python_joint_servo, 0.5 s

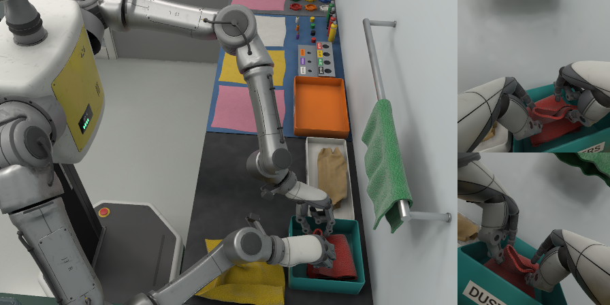R joints 25 44 -47 99 -13 -41 77, 716 -231 63, 49 12 -86, 87 4 50, 11, tips 15 31 134, 16 70 135, 7 47 80, -11 43 71. L joints 92 12 -109 72 -155 40 -41, 714 -161 62, 23 -46 -86, -97 -4 -24, 11, tips 15 -31 134, 16 -70 135, 7 -47 79, -11 -44 71. Torso joints 701. Base. Camera 525 -720 1036, -5 64 -77, 100 7 0
right.servo_j([0.444, 0.768, -0.818, 1.726, -0.223, -0.716, 1.335])
right.gripper.move(0.011)
right.move_thumb(0.015, 0.031, 0.134)
right.move_index(0.016, 0.070, 0.135)
right.move_middle(0.007, 0.047, 0.080)
right.move_ring(-0.011, 0.043, 0.071)
left.servo_j([1.608, 0.216, -1.899, 1.257, -2.705, 0.705, -0.719])
left.gripper.move(0.011)
left.move_thumb(0.015, -0.031, 0.134)
left.move_index(0.016, -0.070, 0.135)
left.move_middle(0.007, -0.047, 0.079)
left.move_ring(-0.011, -0.044, 0.071)
torso.move(0.701)
base.move(0.000, 0.000, 0.000)

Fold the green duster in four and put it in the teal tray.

right.servo_j([0.455, 0.791, -0.823, 1.762, -0.186, -0.745, 1.325])
right.gripper.move(0.012)
right.move_thumb(0.015, 0.030, 0.134)
right.move_index(0.016, 0.071, 0.135)
right.move_middle(0.007, 0.047, 0.081)
left.servo_j([1.625, 0.230, -1.895, 1.286, -2.694, 0.717, -0.720])
left.gripper.move(0.013)
left.move_index(0.016, -0.071, 0.135)
left.move_middle(0.007, -0.047, 0.080)
